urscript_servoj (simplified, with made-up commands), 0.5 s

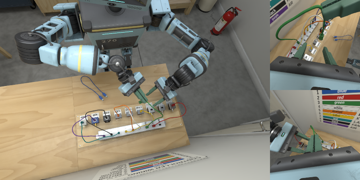R joints 144 20 -107 107 60 -45 75, 549 58 1206, 70 50 -50, 58 -81 1, 3. L joints 103 45 -63 103 98 -71 -14, 532 115 1126, 23 -63 -74, -94 -33 -1, 56. Torso joints 453. Base. Camera 706 -73 1847, -31 14 -94, 19 98 9
right: servoj([2.5200, 0.3507, -1.8609, 1.8753, 1.0527, -0.7797, 1.3096])
right: rq_move(248)
left: servoj([1.7905, 0.7834, -1.1010, 1.7977, 1.7168, -1.2336, -0.2422])
left: rq_move(126)
set_torso([0.453])
set_base([0.000, 0.000, 0.0000])

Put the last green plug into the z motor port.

right: rq_move(254)
left: servoj([1.7998, 0.7856, -1.0996, 1.8320, 1.7022, -1.2319, -0.1845])
